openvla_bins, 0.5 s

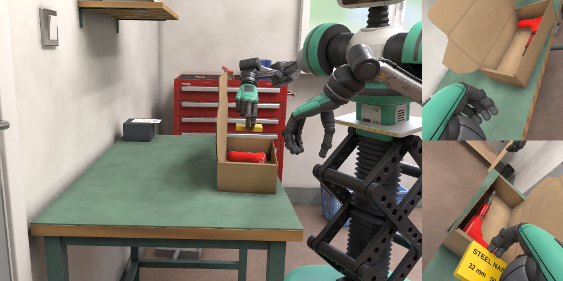R 134 -58 1390, -7 97 21, -8 21 -97, 50, tips 15 13 124, 23 78 125, 6 79 125, -10 43 56, -22 42 51. L 222 20 899, -1 98 22, 75 15 -64, 40, tips 15 -19 124, 21 -74 125, 5 -74 125, -12 -75 122, -28 -77 109. Base. Camera 1152, 2 -97 -22

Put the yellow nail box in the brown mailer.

123 136 95 128 129 127 94 128 128 128 128 128 128 128 128 128 128 128 128 128 128 128 128 128 128 128 128 128 107 128 128 128 128 128 128 128 128 128 128 128 128 128 128 128 128 128 128
